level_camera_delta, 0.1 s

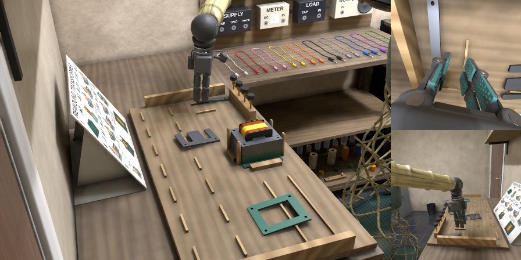R -14 644 1341, -10 100 -1, 3 0 -100, 30. Camera 728, -3 51 86, 100 5 0

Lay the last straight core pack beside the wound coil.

R480497530501478502500
